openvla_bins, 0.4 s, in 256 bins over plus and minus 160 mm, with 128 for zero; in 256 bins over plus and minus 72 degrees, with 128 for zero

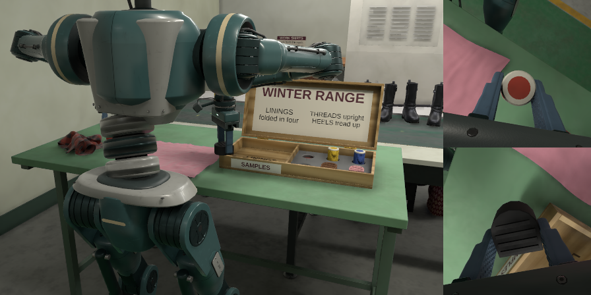R 11 -3 1287, 1 95 32, -39 -29 88, 50. L -382 -59 1398, 0 95 -31, -100 0 0, 34. Base. Camera 493, 0 -95 -31

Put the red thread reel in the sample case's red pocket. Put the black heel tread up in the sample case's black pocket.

146 116 146 128 168 142 92 203 112 147 128 88 114 49 128 128 128
